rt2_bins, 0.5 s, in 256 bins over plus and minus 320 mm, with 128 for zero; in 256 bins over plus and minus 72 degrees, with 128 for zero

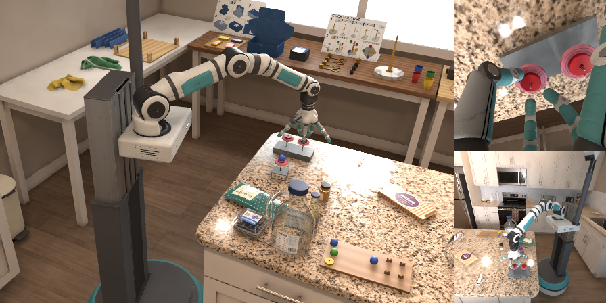R 646 424 106, 3 3 -100, 1 100 3, 41, tips 0 -28 146, 112 -36 130, 17 23 146, -16 23 146, -112 -36 130. Base. Camera 601 -1554 1204, -13 84 -52, 98 18 4

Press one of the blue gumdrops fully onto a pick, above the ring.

0 123 128 167 132 117 143 190 128 128 128 128 128 128 128 128 128 128 128 128 128 128 128 128 128 128
